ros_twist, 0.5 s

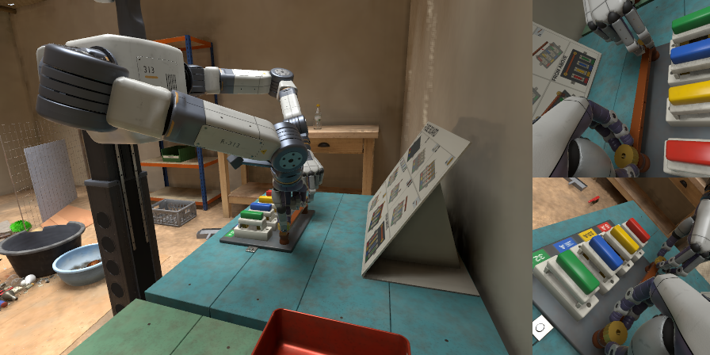R 515 -87 861, 0 -1 -100, -28 96 -1, 19, tips 14 29 124, 24 63 125, 6 63 125, -10 41 58, -21 40 53. L 509 112 861, 0 0 -100, -59 81 0, 20, tips 16 -28 124, 24 -62 125, 6 -64 125, -10 -40 58, -21 -40 52. Base. Camera 734 -684 1138, -38 89 -25, 92 38 -5

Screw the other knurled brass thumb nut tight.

right_twist: {linear: {x: 0.000, y: -0.001, z: 0.000}, angular: {x: 0.00, y: 0.01, z: -1.00}}
right_gripper: {position: 0.005}
right_thumb: {thumb_x: 0.000, thumb_y: 0.000, thumb_z: 0.000}
right_index: {index_x: 0.000, index_y: 0.000, index_z: 0.000}
right_middle: {middle_x: 0.000, middle_y: 0.000, middle_z: 0.000}
right_ring: {ring_x: -0.001, ring_y: 0.002, ring_z: -0.002}
right_little: {little_x: -0.001, little_y: 0.002, little_z: -0.002}
left_twist: {linear: {x: 0.003, y: 0.001, z: 0.000}, angular: {x: 0.01, y: 0.00, z: -0.96}}
left_gripper: {position: 0.005}
left_thumb: {thumb_x: -0.001, thumb_y: -0.007, thumb_z: -0.003}
left_index: {index_x: -0.002, index_y: 0.003, index_z: -0.001}
left_middle: {middle_x: 0.000, middle_y: 0.003, middle_z: -0.001}
left_ring: {ring_x: -0.002, ring_y: -0.001, ring_z: -0.002}
left_little: {little_x: 0.000, little_y: -0.001, little_z: -0.002}
cmd_vel: {linear: {x: 0.000, y: 0.000}, angular: {z: 0.000}}
